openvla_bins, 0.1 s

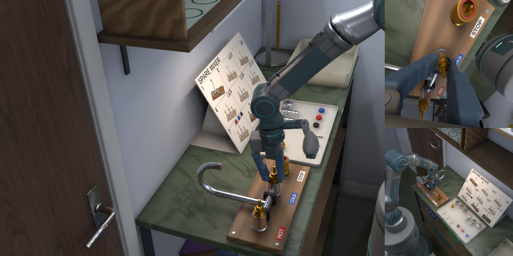R 246 138 1285, 23 84 50, 94 -5 -34, 24. Base. Camera 924, -8 -83 -55

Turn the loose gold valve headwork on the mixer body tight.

127 129 127 131 164 152 0 128 128 128
